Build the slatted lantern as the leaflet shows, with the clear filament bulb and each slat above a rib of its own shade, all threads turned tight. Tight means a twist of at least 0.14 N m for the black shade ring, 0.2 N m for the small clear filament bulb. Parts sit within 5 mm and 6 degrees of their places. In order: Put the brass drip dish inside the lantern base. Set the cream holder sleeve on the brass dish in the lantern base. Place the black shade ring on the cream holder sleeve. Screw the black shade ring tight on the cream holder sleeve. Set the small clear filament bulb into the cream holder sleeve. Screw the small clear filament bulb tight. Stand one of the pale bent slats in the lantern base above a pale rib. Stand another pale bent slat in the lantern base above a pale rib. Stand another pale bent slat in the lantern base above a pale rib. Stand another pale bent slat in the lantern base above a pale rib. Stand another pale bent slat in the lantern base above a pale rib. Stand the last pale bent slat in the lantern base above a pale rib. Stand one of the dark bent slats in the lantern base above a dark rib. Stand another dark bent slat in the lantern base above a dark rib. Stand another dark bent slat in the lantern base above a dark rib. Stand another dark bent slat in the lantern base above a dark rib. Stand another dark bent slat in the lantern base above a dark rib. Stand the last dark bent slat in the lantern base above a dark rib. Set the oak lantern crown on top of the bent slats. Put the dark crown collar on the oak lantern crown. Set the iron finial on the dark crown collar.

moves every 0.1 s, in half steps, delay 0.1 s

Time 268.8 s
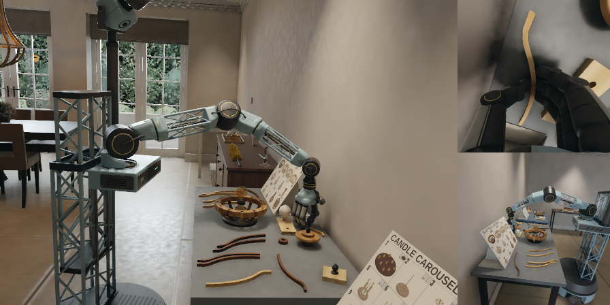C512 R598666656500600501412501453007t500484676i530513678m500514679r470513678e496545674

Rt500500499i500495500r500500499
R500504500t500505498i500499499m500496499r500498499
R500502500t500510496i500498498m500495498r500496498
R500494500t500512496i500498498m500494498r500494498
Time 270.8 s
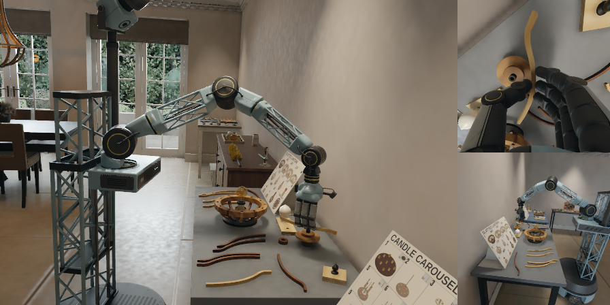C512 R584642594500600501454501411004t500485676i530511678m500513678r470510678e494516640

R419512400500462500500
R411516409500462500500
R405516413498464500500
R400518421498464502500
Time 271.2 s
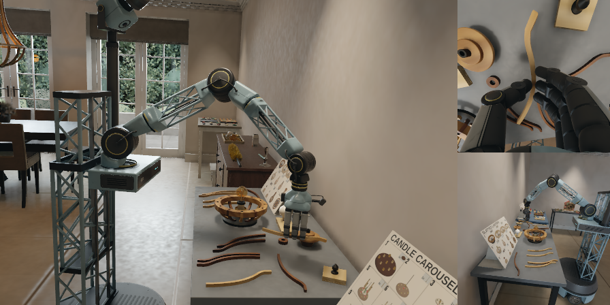C512 R567644572500600501480501402004t500485676i530511678m500513678r470510678e491509627

R396518427500464502500
R392520435500464500500
R388524441500464500500
R382524452500466500500
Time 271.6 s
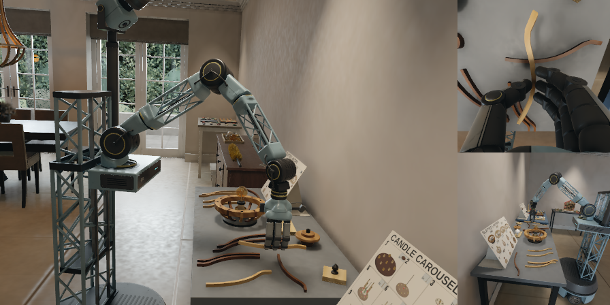C512 R545649556500600501506501400004t500485676i530511678m500513678r470510678e484500613

R381526456500468502500e462470445
R379528464500470502500e462474445
R381530472500470502500e462476441
R389530479500474500500e462480441
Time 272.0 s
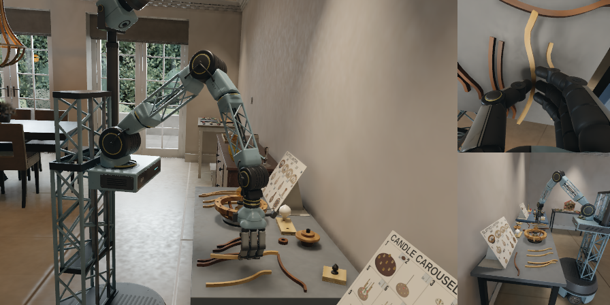C512 R521655547500600501530501405004t500485676i530511678m500513678r470510678e476494600

R404532487500478500500
R432534494500484502500
R460532497500492502500
R484528500
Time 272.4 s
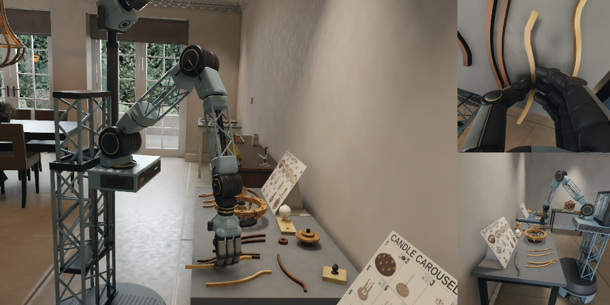C512 R501661544500600500545500411004t500485676i530511678m500513678r470510678e469491589

R496524502
R500514500
hold
hold
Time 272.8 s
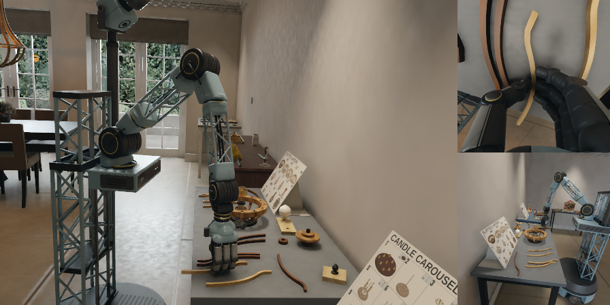C512 R499666544500600500546501411004t500485676i530511678m500513678r470510678e470494586

hold
Rt500505498i500498499m500497499r500497499
R500504500t500501500i500499500m500500501r500499500
Rt500499500i500501500m500501500r500501500
Rt500499500
Rt500499500i500501500m500502500r500501500
Rt500498500i500502500m500502500r500502500
Rt500494500i500505500m500506500r500506500
R500502500t500489500i500508500m500510500r500512500
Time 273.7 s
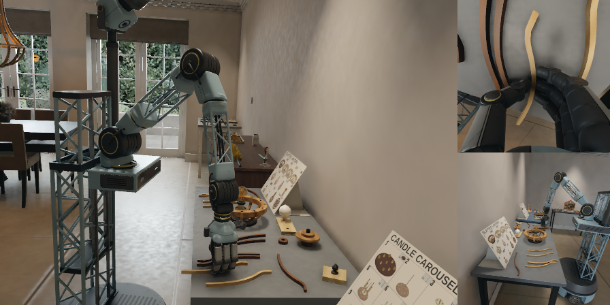C512 R499666543500600500546501411007t500484676i530513678m500514678r470511678e470494586

R498490500t500488500i500507500m500511500r500514499
R498474500t500489500i500505500m500509500r500512499
R500462500t500497500m500502500r500503500
R500460500t500502500m500498500r500498501
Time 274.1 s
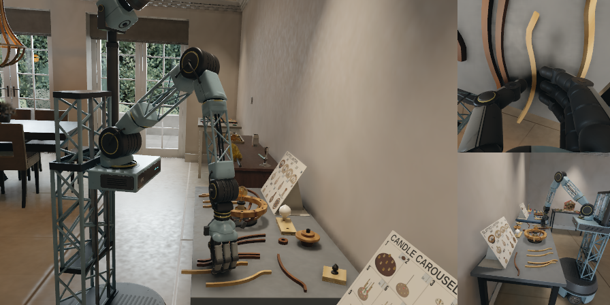C512 R498664543500600500546501411028t500473675i530520678m500524678r470524677e469492587

R502474500t500504500m500497500r500496501
Rm500497500
Ri500501500
R500500500
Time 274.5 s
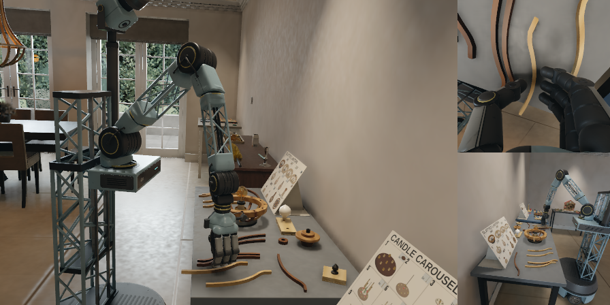C512 R498658544500600500546501411024t500475675i530521678m500522678r470522678e467488590

hold
Rt500494503i500511504m500507502r500510503
Rt500478507i500536507m500527506r500533507
Rt500452506i500568499m500551504r500578494
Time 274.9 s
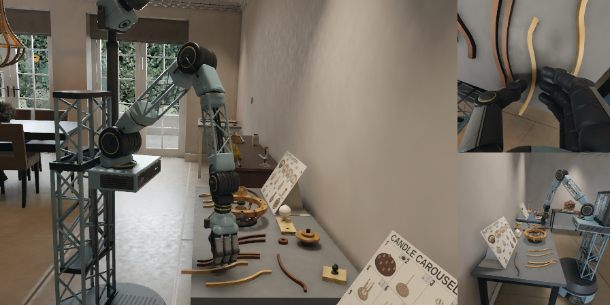C512 R498658544500600500546501411024t500475676i530524679m500522678r470523679e467488590

Rt500443500i500586479m500556499r500585480
Rt500452494i500558480m500543494r500565474
Rt500471493i500530484m500524494
Ri500512491m500510497r500514490
